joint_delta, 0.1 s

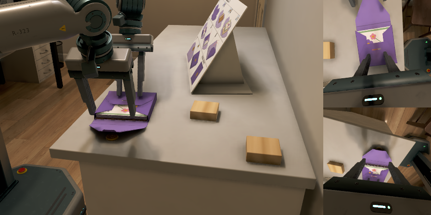R joints 87 56 -83 99 106 -81 -51, 601 -283 889, -2 36 -93, -100 -6 0, 88. L joints 117 3 -131 94 -50 36 157, 591 -100 856, 2 -32 -95, -100 -5 0, 50. Torso joints 599. Base. Camera 848 -934 1224, -17 88 -44, 98 18 -2

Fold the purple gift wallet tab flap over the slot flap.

R474536495458526518411500 L497499496500498498501500 B500500500
